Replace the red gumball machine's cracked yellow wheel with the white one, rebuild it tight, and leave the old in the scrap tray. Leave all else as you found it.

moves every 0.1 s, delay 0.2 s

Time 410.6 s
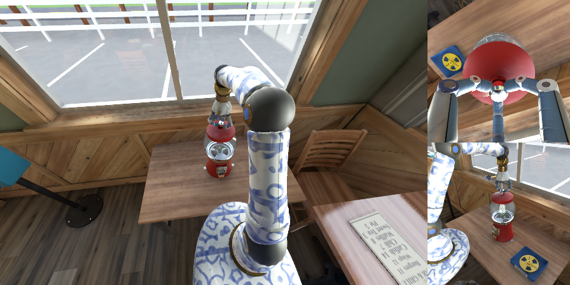C549 R507623387500600500440500580024t500479631i518508631m483508631e524545309 E493549

R499500499500552500500
R499500499500551500500
R499500499500551500500
R499500500500551500500
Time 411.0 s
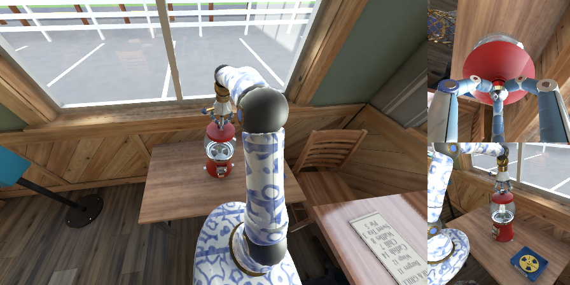C549 R507622387500600500515500599023t500479631i518509631m483509631e520545309 E493549

R499500500500551500500
R499500500500551500500
R499500500500551500500
R499500500499552499500
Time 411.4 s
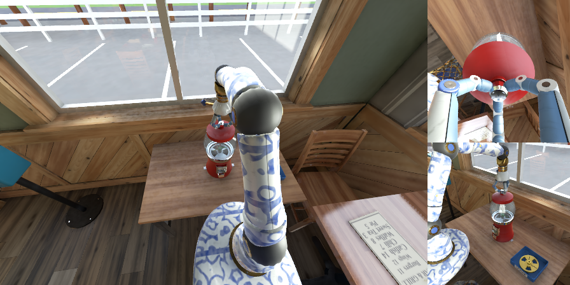C549 R507623387500600500580500560023t500479631i518508631m483509631e517545308 E493549

R499500501499552499500
R499500501500552499500
R500500501500551500500
R500500501500551500500
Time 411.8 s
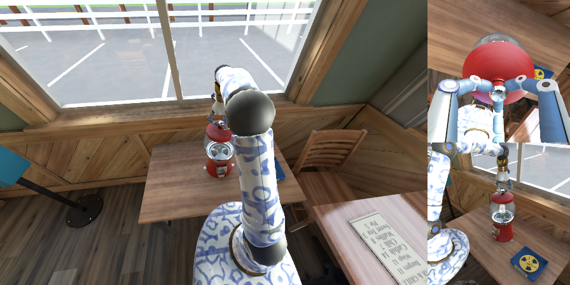C549 R507622387500600499600500495023t500479631i517509631m482509631e514546308 E493549

R500500501500552499500
R500500501500548499500
R500500501500530500500
hold
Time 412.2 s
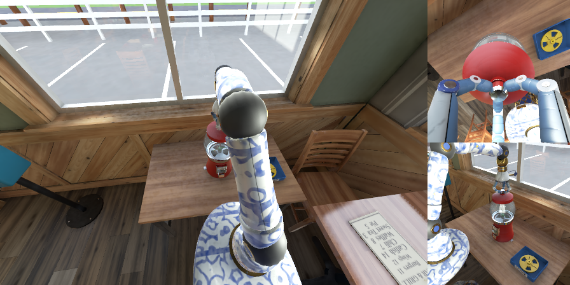C549 R507623387500600500561500421023t500480631i518509631m483509631e510546308 E493549

hold
hold
R501499501500498499500t500505497i493495496m507495496
R501498501500497499500t500499500i499500500m501500500
R500497501500494500500i501500500m499501500
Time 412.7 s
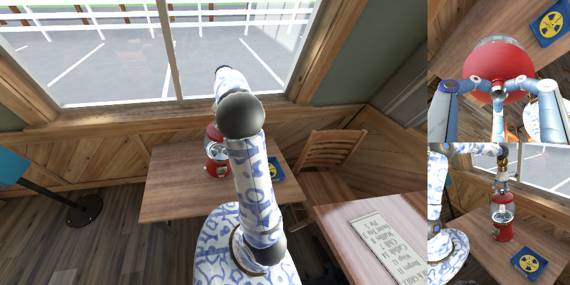C549 R507623387500600500545500411023t500480631i518509631m483509631e509546307 E493549

R500498501500488500500t500498500i501501500m499501500
R501499501500477500500t500498500i502500499m499501499
R500500500500465500500t500497500i502501499m499501499
R501500500500456500500t500497500i503501499m498502499
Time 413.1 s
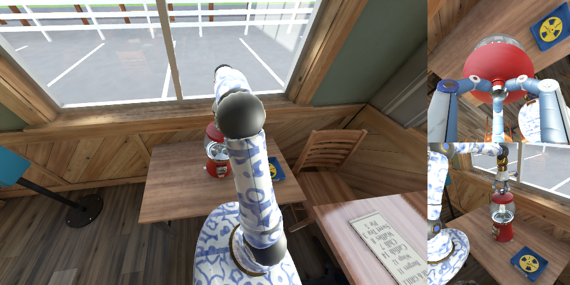C549 R507622387500600500554500416027t500478631i519510632m480510632e509546307 E493549

R500500500500449501500
R500499500500446501500i502501500
R501499500500446500500t500499501i501501501m499502501
R501500500500447500500i501501501
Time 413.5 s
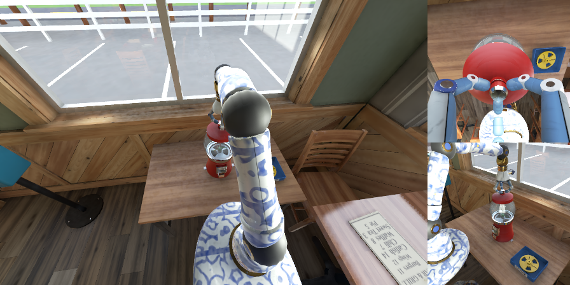C549 R507622388500600500593500464033t500475631i522511631m479511631e513546308 E493549

R500500500500446501500t500499501i501501501
R500500500500446501500
R500500500500446500500i500501500
R500500500500447500500
